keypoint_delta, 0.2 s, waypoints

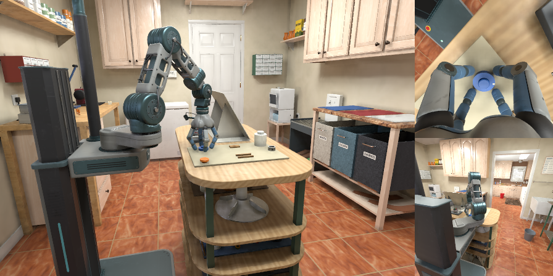R -28 331 1145, 0 100 0, 97 0 24, 60, tips 0 -39 157, 39 0 158, 0 39 158, -39 0 158. Base. Camera 356, -1 25 97, 100 2 0

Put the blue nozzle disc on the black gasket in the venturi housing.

R500502500522499505478499495t500512500i488500500m500488500r512500500 B500500500
